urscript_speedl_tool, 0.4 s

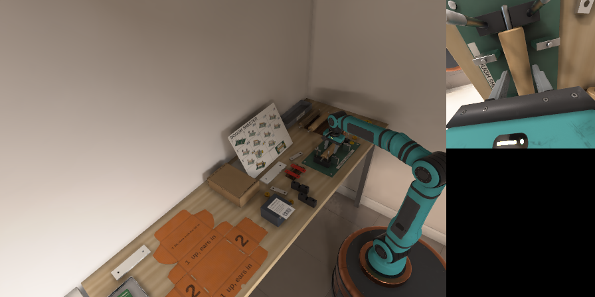R 487 1207 1321, -6 100 6, -72 -8 69, 48. Base. Camera 1269, -8 64 76, 99 13 0

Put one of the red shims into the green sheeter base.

speedl(in_tool([0.099, 0.063, -0.179, 0.03, 0.01, -0.69]), a=5)
rq_move(173)
set_base([0.000, 0.000, 0.000])
